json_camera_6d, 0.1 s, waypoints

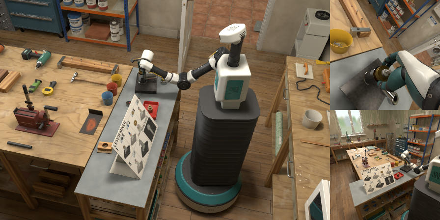R -168 -290 2323, -1 70 71, -33 -68 66, 48, tips 14 14 124, 23 77 126, 6 77 125, -10 43 56, -22 42 50. Base. Camera 1607, 2 -70 -72
{"arm": {"position": [-0.168, -0.290, 2.323], "rotation": [-0.942, 0.230, -0.243, -0.334, -0.676, 0.656], "gripper": 0.048, "thumb": [0.014, 0.014, 0.124], "index": [0.023, 0.077, 0.126], "middle": [0.006, 0.077, 0.125], "ring": [-0.010, 0.043, 0.056], "little": [-0.022, 0.042, 0.050]}, "base": [0.000, 0.000, 0.000]}

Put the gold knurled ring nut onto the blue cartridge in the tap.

{"arm": {"position": [-0.168, -0.292, 2.323], "rotation": [-0.513, 0.608, -0.607, -0.858, -0.377, 0.347], "gripper": 0.055, "thumb": [0.014, 0.011, 0.124], "index": [0.024, 0.081, 0.126], "middle": [0.006, 0.081, 0.125], "ring": [-0.010, 0.041, 0.062], "little": [-0.021, 0.040, 0.055]}, "base": [0.000, 0.000, 0.000]}
